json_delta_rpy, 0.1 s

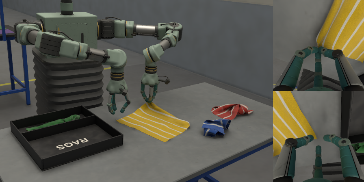R 455 85 70, 0 0 -100, -57 -82 0, 32, tips 0 -24 147, 21 12 147, -21 12 147. L 375 309 53, 0 0 -100, 93 -36 0, 0, tips 0 7 146, 6 -6 147, -6 -4 147. Base. Camera 1667 -516 655, -81 47 -34, 49 87 4

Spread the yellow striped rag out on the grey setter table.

{"right": {"position": {"x": -2.9, "y": 2.3, "z": -8.4}, "rotation": {"roll": -0.3, "pitch": 0.0, "yaw": 1.0}}, "left": {"grip": 0.23}}
